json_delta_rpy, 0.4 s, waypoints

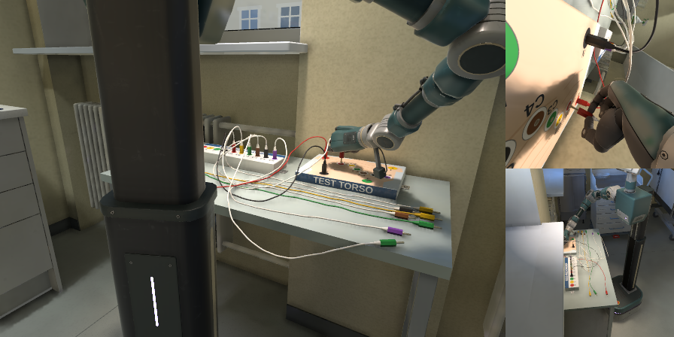R 499 -351 70, 90 -10 -43, 10 100 -2, 1, tips 17 35 106, 19 56 108, 7 45 63, -10 43 56, -22 42 51. Base. Camera -495 -178 338, 94 10 -32, 11 -99 1

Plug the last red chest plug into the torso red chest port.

{"arm": {"position": {"x": -3.2, "y": 0.3, "z": -7.3}, "rotation": {"roll": -0.1, "pitch": 0.6, "yaw": 0.0}, "grip": 0.00, "thumb": {"thumb_x": 2.9, "thumb_y": 19.3, "thumb_z": -12.1}, "index": {"index_x": 3.8, "index_y": -17.6, "index_z": -13.2}, "middle": {"middle_x": 0.0, "middle_y": 0.0, "middle_z": 0.4}, "ring": {"ring_x": -0.1, "ring_y": -0.4, "ring_z": 0.6}, "little": {"little_x": 0.3, "little_y": 0.1, "little_z": -0.1}}, "base": {"forward": 0.0, "left": 0.2, "turn_left": 0.0}}
